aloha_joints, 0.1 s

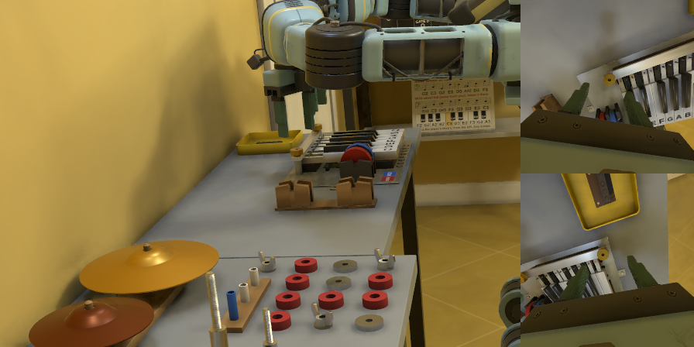R joints 132 33 -92 97 -82 92 -113, 536 -150 102, 1 0 -100, -7 -100 0, 70. L joints 127 23 -86 91 -86 96 -145, 536 81 100, 0 0 -100, -55 -83 -1, 63. Torso joints 318. Base. Camera 146 1732 468, 27 -93 -26, -96 -25 -11
[2.224, 0.401, -1.496, 1.594, -1.501, 1.676, -2.529, 0.57, 2.303, 0.584, -1.599, 1.686, -1.439, 1.612, -1.970, 0.64, 0.318, 0.000, 0.000, 0.000]

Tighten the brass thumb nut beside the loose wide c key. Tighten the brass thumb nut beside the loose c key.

[2.288, 0.459, -1.441, 1.667, -1.426, 1.752, -2.499, 0.87, 2.371, 0.644, -1.547, 1.740, -1.369, 1.694, -1.962, 0.93, 0.318, 0.000, 0.000, 0.000]
